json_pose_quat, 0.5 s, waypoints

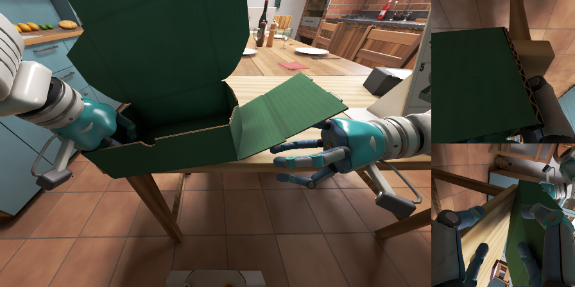R 329 -110 828, 11 93 -36, 58 23 78, 64, tips 0 -40 123, 40 0 123, 0 37 123, -40 0 123. L 385 196 801, 43 -6 -90, -63 69 -35, 10, tips 0 14 122, 12 0 122, 0 -10 122, -15 0 123. Base. Head 0 43. Camera 160 0 1013, 73 0 -68, 0 -100 0
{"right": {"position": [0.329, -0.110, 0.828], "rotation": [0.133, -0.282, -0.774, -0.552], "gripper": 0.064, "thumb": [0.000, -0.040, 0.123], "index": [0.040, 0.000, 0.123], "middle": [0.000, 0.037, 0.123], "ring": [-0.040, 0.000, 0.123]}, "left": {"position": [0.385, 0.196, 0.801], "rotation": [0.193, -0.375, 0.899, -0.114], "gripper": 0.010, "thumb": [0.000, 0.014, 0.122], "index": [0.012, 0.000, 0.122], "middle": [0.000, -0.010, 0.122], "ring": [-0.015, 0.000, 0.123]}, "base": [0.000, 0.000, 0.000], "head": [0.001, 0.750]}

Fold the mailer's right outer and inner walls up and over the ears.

{"right": {"position": [0.371, -0.065, 0.864], "rotation": [0.172, -0.297, -0.812, -0.472], "gripper": 0.069, "middle": [0.000, 0.043, 0.123]}, "left": {"position": [0.384, 0.196, 0.800], "rotation": [0.197, -0.370, 0.902, -0.106], "gripper": 0.000, "thumb": [0.000, -0.008, 0.107], "index": [-0.014, -0.001, 0.103], "middle": [0.000, 0.018, 0.100], "ring": [0.020, -0.001, 0.095]}, "base": [0.000, 0.000, -0.001], "head": [0.000, 0.749]}
